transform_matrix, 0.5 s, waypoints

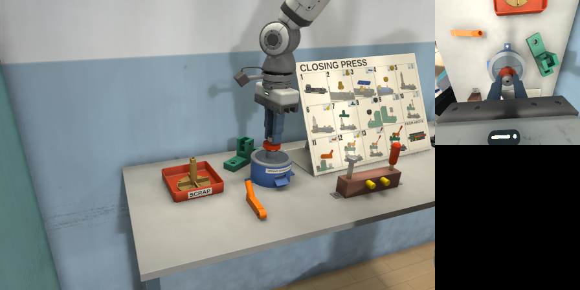R 523 13 113, 0 0 -100, 85 -53 0, 22. Camera 229 680 408, 51 -76 -40, -83 -56 0
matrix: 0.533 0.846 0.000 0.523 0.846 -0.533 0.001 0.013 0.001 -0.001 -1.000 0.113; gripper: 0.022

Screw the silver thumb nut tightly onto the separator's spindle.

matrix: 0.957 0.289 0.002 0.523 0.289 -0.957 0.002 0.013 0.003 -0.001 -1.000 0.113; gripper: 0.032
